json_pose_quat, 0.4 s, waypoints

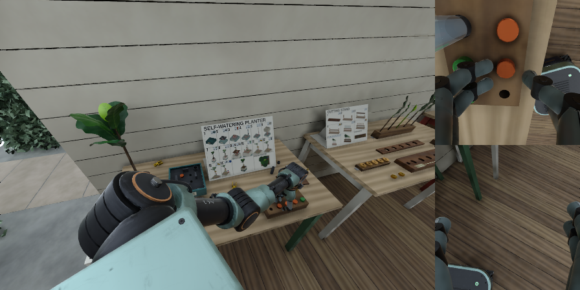R 306 -246 955, 78 7 -63, 17 -98 10, 126, tips 0 -75 146, 12 74 147, -12 74 147. L 615 222 880, 0 0 -100, -36 -93 0, 32, tips 0 25 146, 12 -24 146, -12 -24 147. Base. Head 53 39. Camera 102 69 1608, 46 63 -63, 80 -59 0
{"right": {"position": [0.306, -0.246, 0.955], "rotation": [0.010, 0.896, 0.100, 0.432], "gripper": 0.126, "thumb": [0.000, -0.075, 0.146], "index": [0.012, 0.074, 0.147], "middle": [-0.012, 0.074, 0.147]}, "left": {"position": [0.615, 0.222, 0.880], "rotation": [0.002, -0.983, 0.183, 0.002], "gripper": 0.032, "thumb": [0.000, 0.025, 0.146], "index": [0.012, -0.024, 0.146], "middle": [-0.012, -0.024, 0.147]}, "base": [0.000, 0.000, 0.000], "head": [0.934, 0.679]}

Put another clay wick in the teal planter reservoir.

{"right": {"position": [0.306, -0.245, 0.955]}, "left": {"position": [0.615, 0.222, 0.862], "rotation": [-0.001, -0.983, 0.183, -0.001], "thumb": [0.000, 0.026, 0.146]}}
